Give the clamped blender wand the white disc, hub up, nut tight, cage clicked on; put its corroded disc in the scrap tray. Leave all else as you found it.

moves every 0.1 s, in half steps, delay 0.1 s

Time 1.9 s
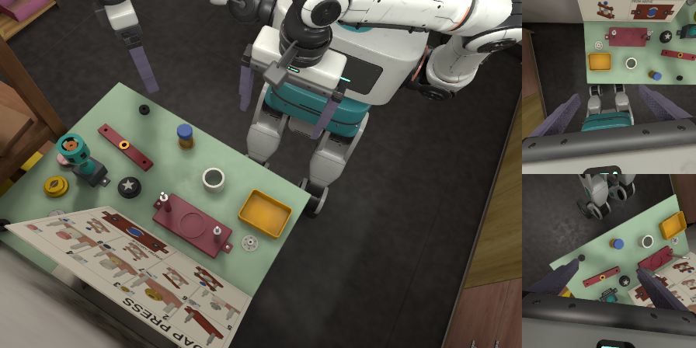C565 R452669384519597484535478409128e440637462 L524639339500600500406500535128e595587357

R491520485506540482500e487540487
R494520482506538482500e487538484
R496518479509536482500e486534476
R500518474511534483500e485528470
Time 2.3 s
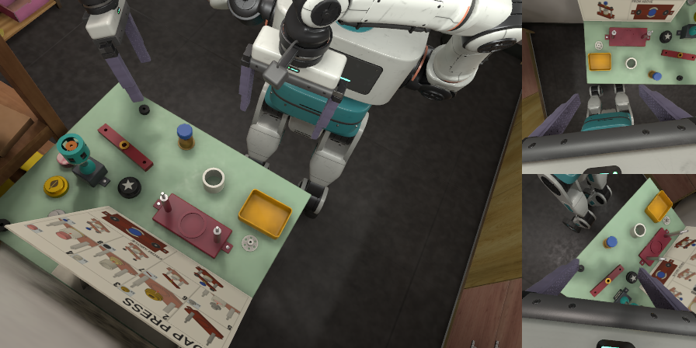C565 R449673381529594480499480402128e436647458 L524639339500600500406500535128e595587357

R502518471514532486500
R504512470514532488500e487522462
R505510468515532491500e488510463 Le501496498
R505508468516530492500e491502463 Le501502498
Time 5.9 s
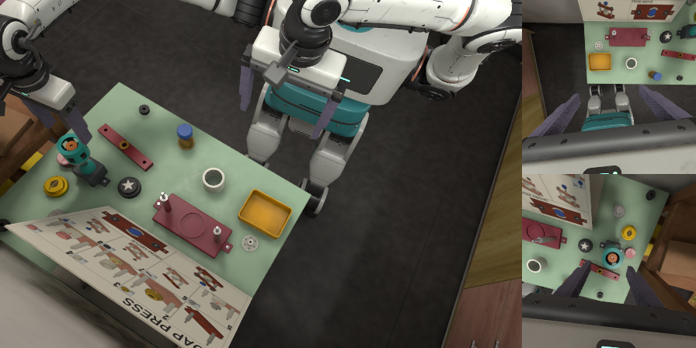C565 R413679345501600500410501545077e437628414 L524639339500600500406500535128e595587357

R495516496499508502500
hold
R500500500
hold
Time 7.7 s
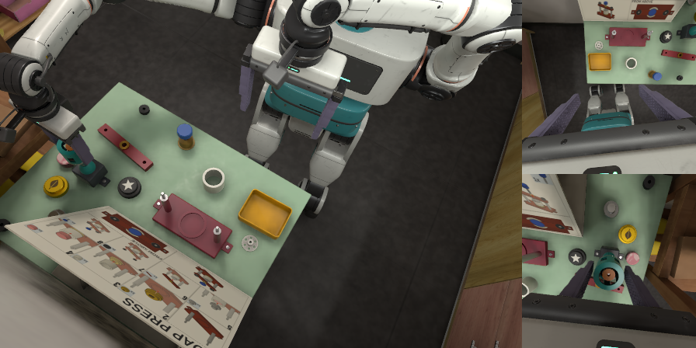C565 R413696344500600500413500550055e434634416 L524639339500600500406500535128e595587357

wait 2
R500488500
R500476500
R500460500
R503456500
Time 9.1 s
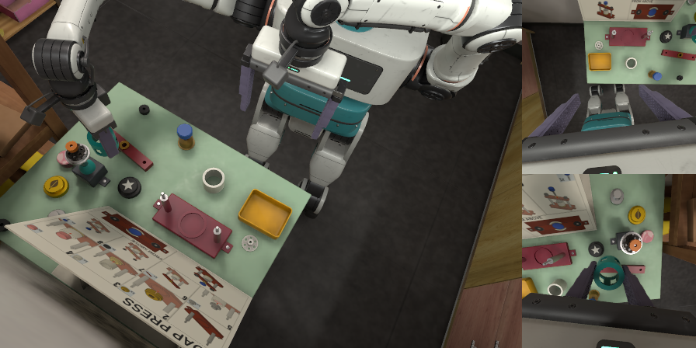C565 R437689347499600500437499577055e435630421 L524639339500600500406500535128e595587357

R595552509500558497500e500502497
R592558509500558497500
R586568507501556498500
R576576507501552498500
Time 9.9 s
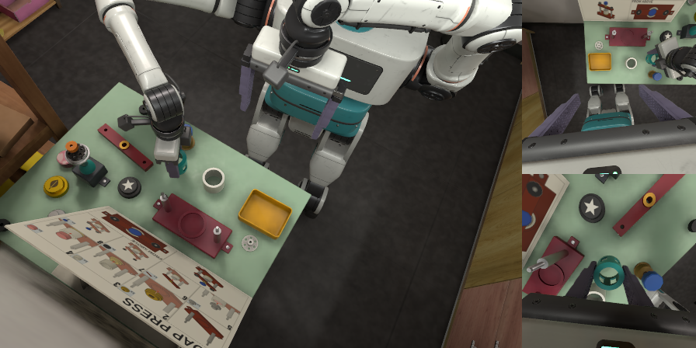C565 R470719350500600501507499600055e435635413 L524639339500600500406500535128e595587357

R500536500
R498520499500500500500
hold
hold
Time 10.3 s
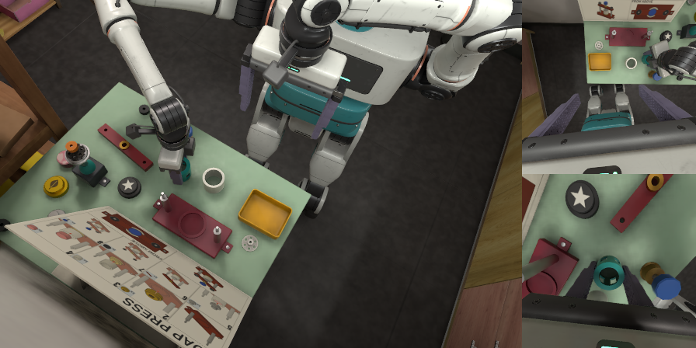C565 R470726350500600500509500600055e435636412 L524638339500600500406500535128e595587357

hold
R500500500
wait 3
R500500500500500500511 L512500497
R500498500500500500513 L527500491
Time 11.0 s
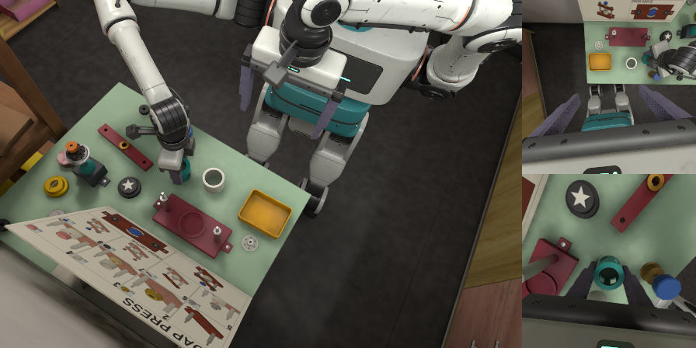C565 R470726349500600500509500600055e435636412 L524639339500600500406500535128e596586356

R500488500 L540500488
R500474500500500500515 L547500486
R500448500500502500500 L556498483e555488495
R496426499500506500493 L565498480e563492488
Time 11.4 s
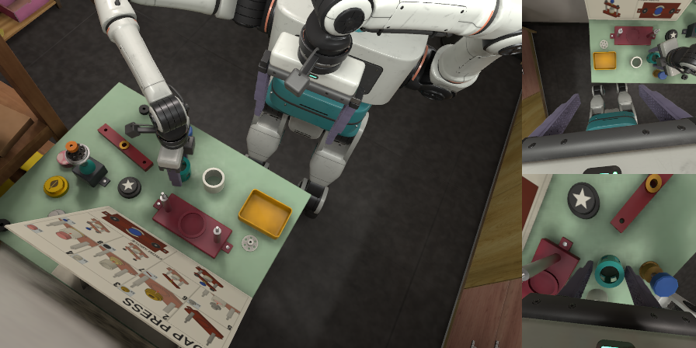C565 R470722350500600500509500600070e435634413 L533639336500600500406500535128e607584354

R478412498500522500500 L572500480
R458410498500540500487 L576500478
R441416494500552500500 L577498477e571512477
R427426493502558501495 L579500478e573518476
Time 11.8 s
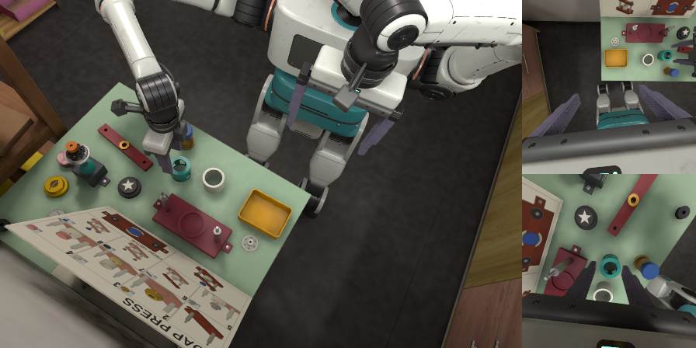C565 R464703349500600499530501595057e435630419 L549638331499600500406499535128e623585350

R418434491502562501500 L581502475e570516486
R412440492500566500495 L580500476e568514495
R408446491500568500500 L577498477e564514500
R405452491502568501494 L576498478e560516501
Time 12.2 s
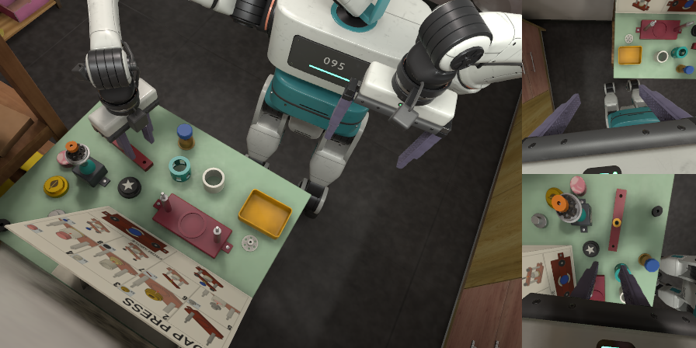C565 R445688347501600499572500570047e436627422 L567639326499600500406499535128e639588348

R402460489502564501500 L571500477e555522495
R399470489500560503500 L567500479e551530484
R403488490500552503500 L558500482e544530486
R415504492500540503500 L551500484e537522496
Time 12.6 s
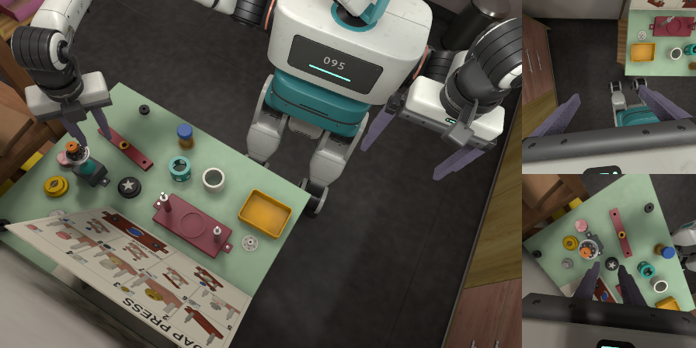C565 R426680346501600500594499533041e437625419 L581638322499600500406499535128e649593347

R444518494500526503500 L541500487
R475524496500514503500 L532500492
R491518498499506502500 L518500496
R497508500499502502500
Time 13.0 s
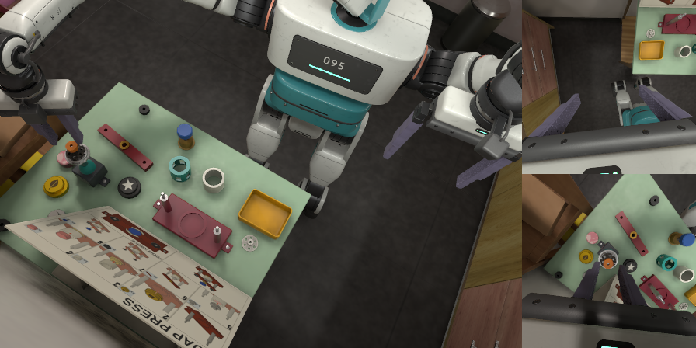C565 R413683344500600500599500510041e437626415 L591639319500600500406500535128e656597346

hold
hold
R501506498500508500494
R500516500500514500492
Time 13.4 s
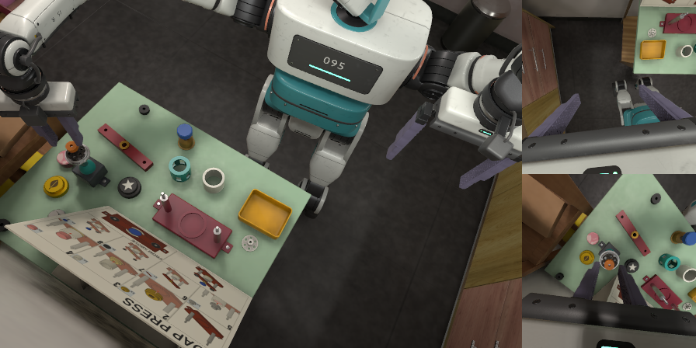C565 R413684344500600500600500509041e437626415 L591638319500600500406500535128e656597346

R500524500500516500500
R500526500500516500500
R500524500500510500500
R500520500
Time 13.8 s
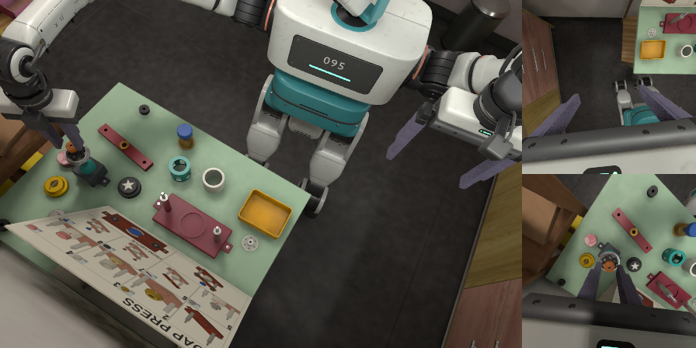C565 R413689344500600500600500497033e436628416 L591638319500600500406500535128e656597346

R500512503
hold
R500500500
R501500498500500500468
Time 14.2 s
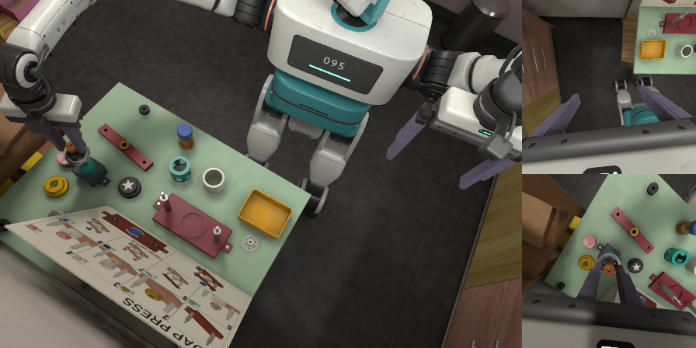C565 R413691345500600500600500497033e436629416 L591638319500600500406500535128e656597346

hold
hold
hold
hold
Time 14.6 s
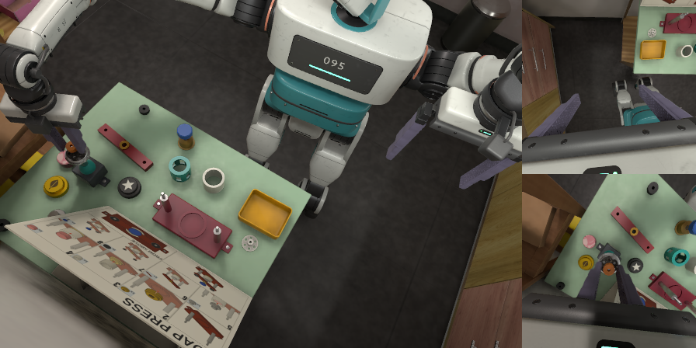C565 R413691344500600500600500497024e436629416 L591638319500600500406500535128e656597346

hold
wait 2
R500498500500454500500
R500498500500408500500e500500500
R500496500500392500500
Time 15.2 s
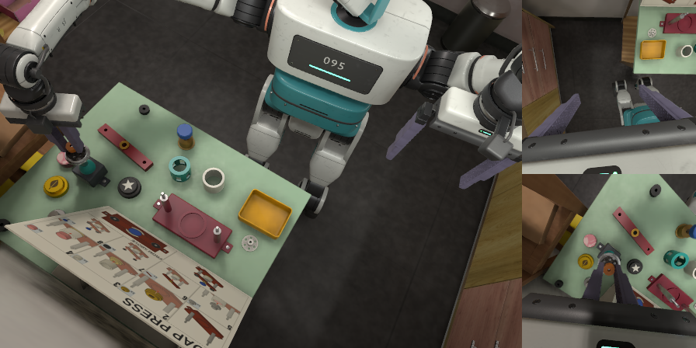C565 R413691344500600500598500521023e436629416 L591638319500600500406500535128e656597346

R500496500500390500500
R500496500500390500500
R498494499500390500500
R498494499500390500500e501498498
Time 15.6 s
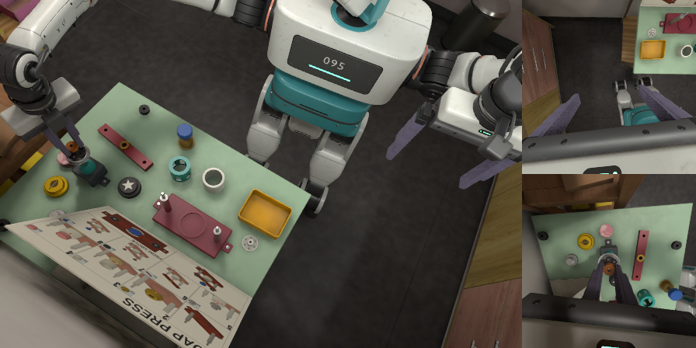C565 R413691345500600500551500586023e435631416 L591638319500600500406500535128e656597346

R498494499500390500500
R498494499500390500500
R498494499499392502500
R498494499499392502500
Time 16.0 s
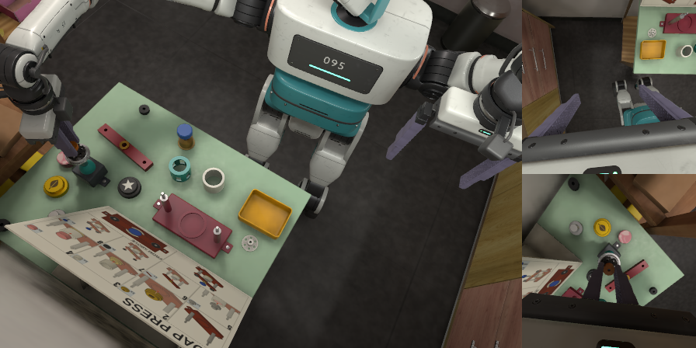C565 R413691345500600500470500595023e435632416 L591638319500600500406500535128e656597346

R498494499499390502500e500500500
R498494499499390502500
R498494499499390502500
R498494499499390502500
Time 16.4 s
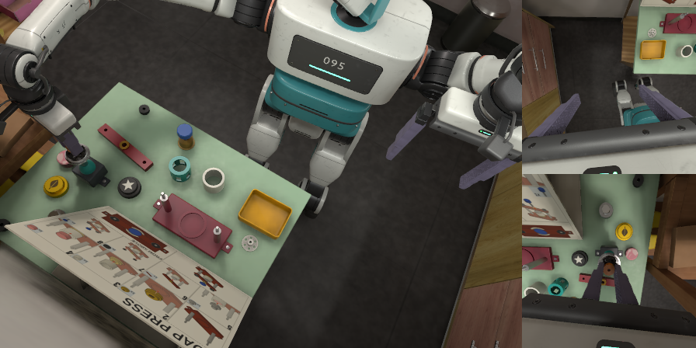C565 R413691345500600500414500551023e435632416 L591639319500600500406500535128e656597346

R498494499499390502500
R498494499500390500500e501498498
R498494499500392500500
R500494497500392500500
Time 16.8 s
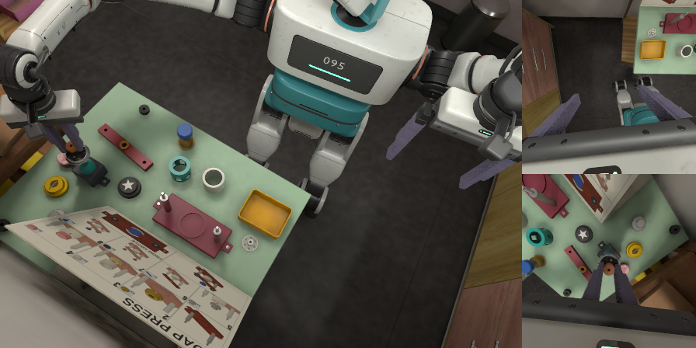C565 R413691345500600500408500460023e435633416 L591638319500600500406500535128e656597346

R498494499500390500500
R500494500500390500500e500500500
R500494500500390500500
R500494500500390500500
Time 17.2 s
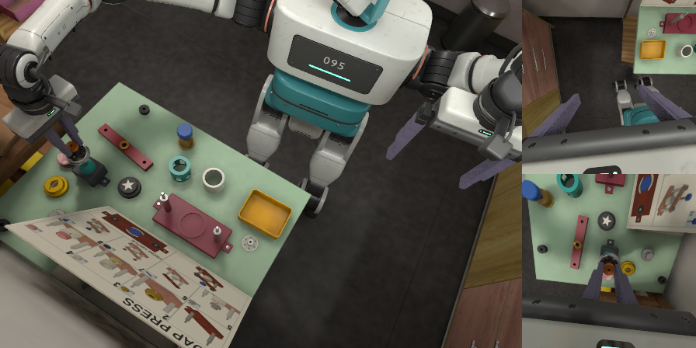C565 R413691345500600500467500405023e434634416 L591638319500600500406500535128e656597346

R500494500500390500500
R500494500500390500500e501496498
R500494500500390500500
R500494500500390500500
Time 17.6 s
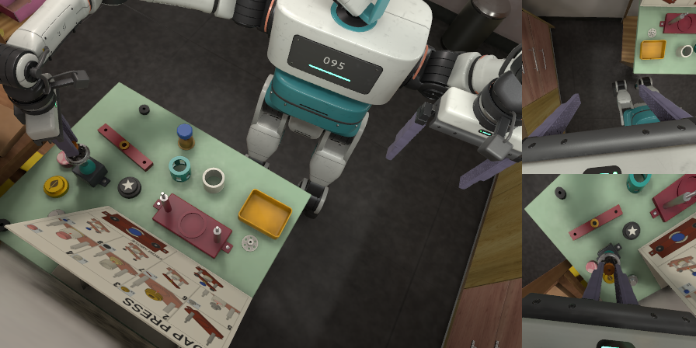C565 R413691345500600500549500413023e434635416 L591639319500600500406500535128e656597346

R500494500500398500500
R500494500500438500500
R500494500500478500500
hold
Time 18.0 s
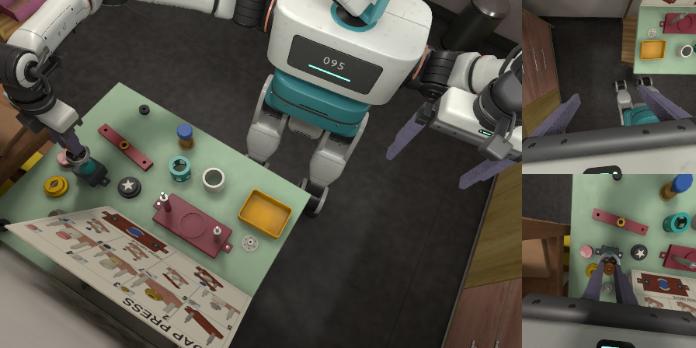C565 R413691344500600500589500455023e434636416 L591638319500600500406500535128e656597346

hold
R500500500500500500500
hold
hold
hold
R500500500500500500511
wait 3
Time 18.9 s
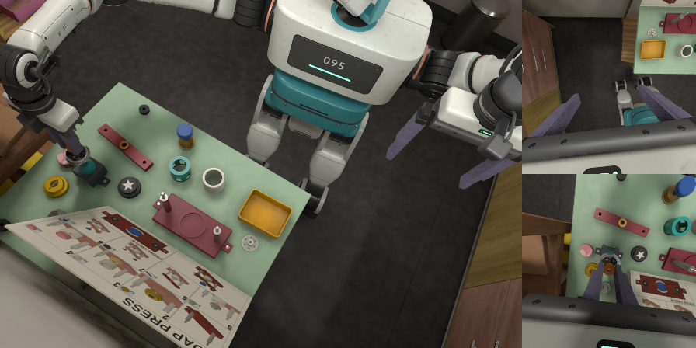C565 R413691344500600500590500456023e434636416 L591639319500600500406500535128e656597346

hold
hold
R502500501500504500500
R500498500500540500500
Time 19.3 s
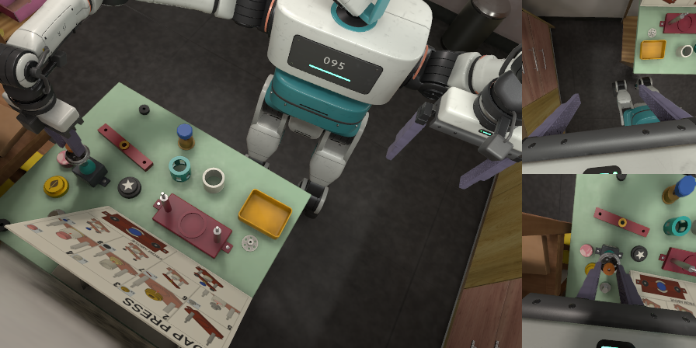C565 R413691344500600500589500455034e434636416 L591639319500600500406500535128e656597346

R498494499500582500500
R500496500500604500500
R500498500500608500500
R500500500500608500500e502494501
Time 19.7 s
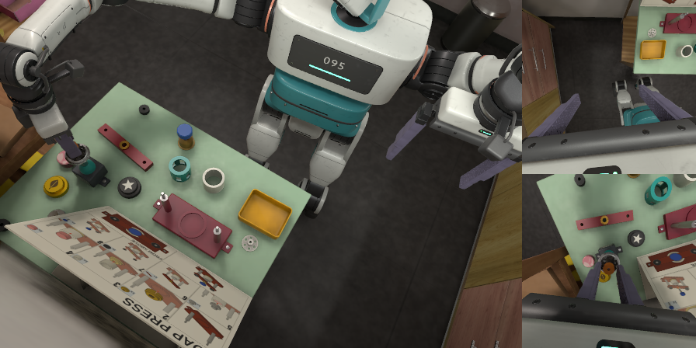C565 R413690344500600500538500407034e434636416 L591639319500600500406500535128e656597346

R500502500500608500500
R500500500498608499500
R500500500498610499500
R500500500500610500500e503490500
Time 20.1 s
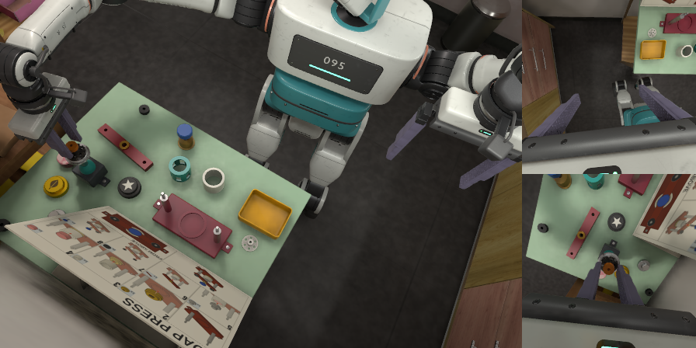C565 R413690344500600500457500410034e434635416 L591639319500600500406500535128e656597346

R500500500500608500500
R500500500500608500500
R500502500500608500500
R500502500500608500500
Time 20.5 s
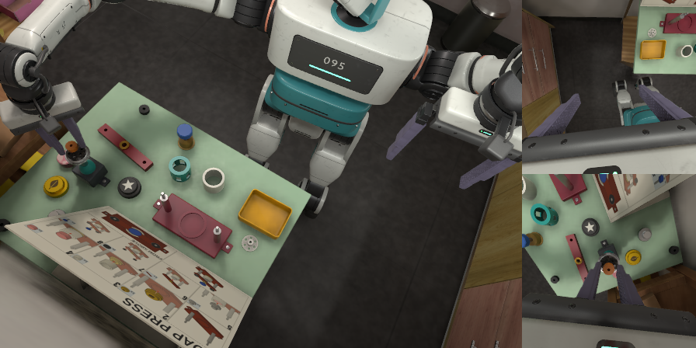C565 R413690344500600500404500470034e434634415 L591638319500600500406500535128e656597346

R500500500500610500500
R500500500500610500500e503490505
R500500500499608502500
R500500500499608502500
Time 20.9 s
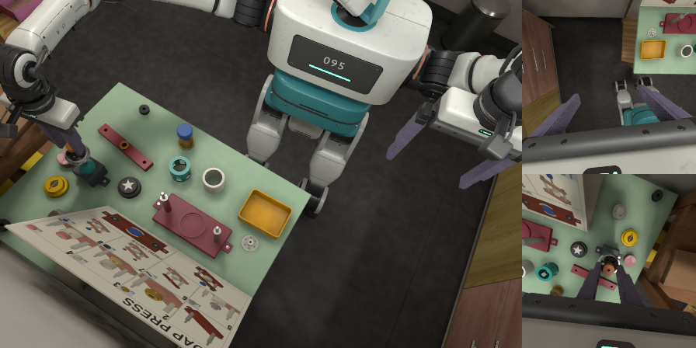C565 R413690344500600500414500551034e435632416 L591638319500600500406500535128e656597346

R500500500500610500500
R500500500500610500500
R500502500500608500500
R500500500500608500500e503492502
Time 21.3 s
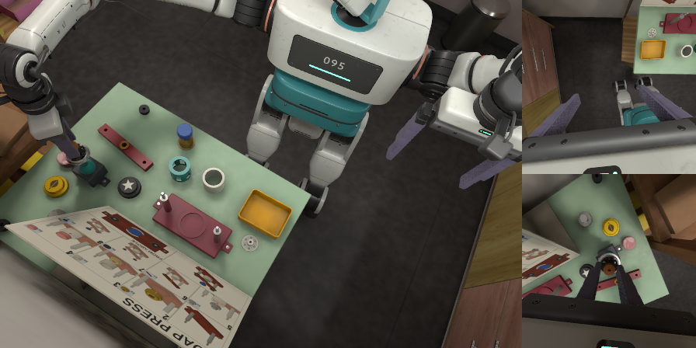C565 R413691344500600500479500598034e435632416 L591638319500600500406500535128e656597346

R500500500498608499500
R500500500500608500500
R499500502500610500500
R500500500500610500500
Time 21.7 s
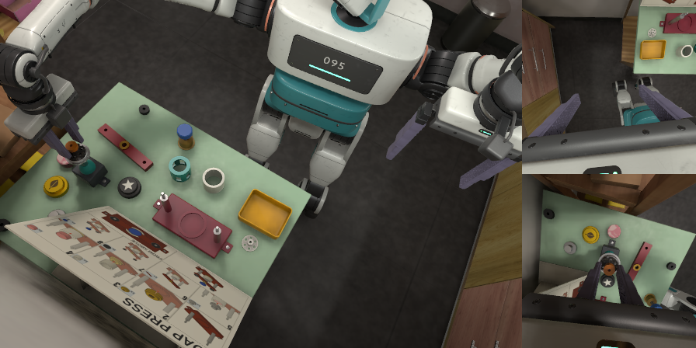C565 R413691344500600500558500581034e435631416 L591638319500600500406500535128e656597346

R500500500500608500500e503490500
R500500500500608500500
R501500498500606500500
R501500498500572500500
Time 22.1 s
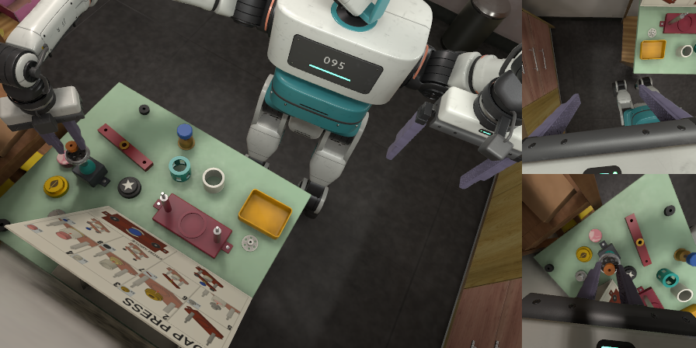C565 R413691344500600500599500513034e435630416 L591638319500600500406500535128e656597346

R500500500500528500500
hold
R500500500500500500467
R500500500
